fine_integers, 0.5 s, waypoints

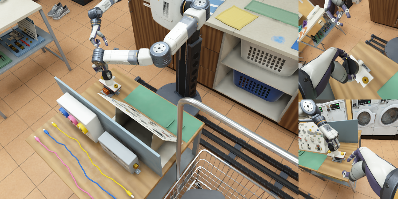R 461 -216 182, -10 70 -71, 99 14 0, 22, tips 15 21 124, 15 72 125, 7 44 74, -10 41 66, -22 39 60. L 570 -39 142, -4 15 -99, 14 98 14, 52, tips 15 -10 124, 23 -78 125, 6 -78 126, -10 -43 56, -22 -41 51. Base. Camera 958 924 1146, -35 -50 -79, -75 66 -8
46119,-21650,18249,-16184,-18614,-6713,2165,1507,2124,12399,1528,7217,12522,662,4361,7385,-1007,4063,6641,-2164,3881,5970,57021,-3851,14243,-2185,-30713,-2204,5240,1542,-1035,12441,2325,-7768,12541,597,-7782,12554,-980,-4307,5577,-2158,-4147,5083,0,0,0

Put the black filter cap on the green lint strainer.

46102,-21689,18244,-16178,-18607,-6721,2153,1496,2142,12398,1527,7266,12525,661,4368,7402,-1011,4071,6647,-2138,3876,5974,56588,-3738,14243,-14814,-27674,-2452,3774,1465,-3133,12142,2190,-6612,12361,598,-6681,12254,-995,-4249,5601,-2092,-4097,5137,1,-16,-5
